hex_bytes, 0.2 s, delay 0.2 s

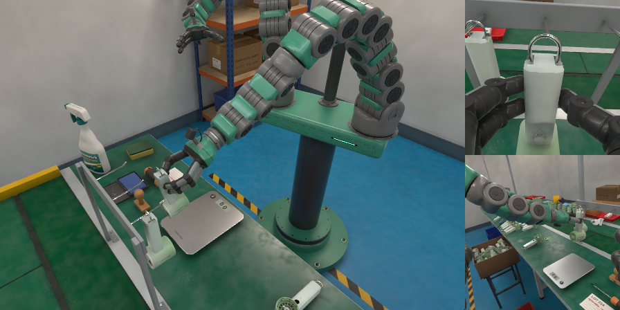R -117 334 1085, 19 7 -98, -98 11 -18, 126, tips 0 -75 146, 12 74 147, -12 74 147. L -169 507 560, -72 38 -59, -64 -1 77, 24, tips 0 20 145, 12 -21 146, -12 -21 146. Camera 756, -1 61 80, 100 1 0

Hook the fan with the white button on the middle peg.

8008017FE800800800000800800800800800800800800800800803800800800800EC9800800800800800800800800800
